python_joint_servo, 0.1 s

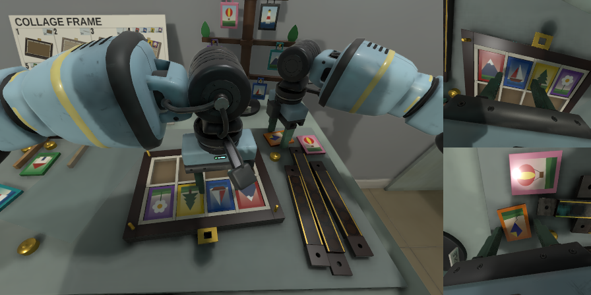R joints 129 34 -87 78 90 -94 127, 630 -217 29, 0 0 -100, -99 -14 0, 66. L joints 136 10 -86 99 -81 93 -89, 455 -28 67, -1 0 -100, -1 100 0, 60. Torso joints 220. Base. Camera 252 -9 371, 71 -8 -70, -11 -99 0
right.servo_j([2.256, 0.587, -1.510, 1.370, 1.567, -1.645, 2.217])
right.gripper.move(0.066)
left.servo_j([2.369, 0.170, -1.509, 1.735, -1.421, 1.631, -1.561])
left.gripper.move(0.060)
torso.move(0.220)
base.move(0.000, 0.000, 0.000)

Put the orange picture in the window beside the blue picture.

right.servo_j([2.256, 0.585, -1.510, 1.364, 1.566, -1.645, 2.214])
right.gripper.move(0.051)
left.servo_j([2.369, 0.169, -1.509, 1.735, -1.421, 1.631, -1.561])
